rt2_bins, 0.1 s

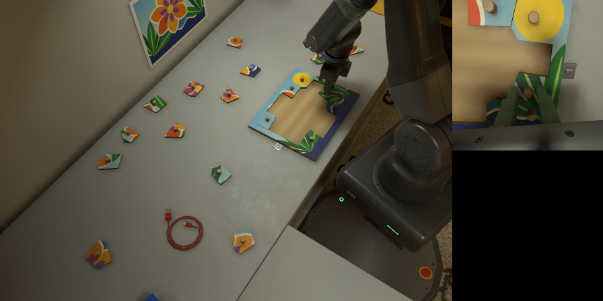R -55 -355 36, 1 0 -100, -93 -38 0, 24. Base. Camera 653 114 937, -30 -47 -83, -77 63 -8

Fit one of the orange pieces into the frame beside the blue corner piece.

0 131 126 136 128 128 132 199 128 128 128
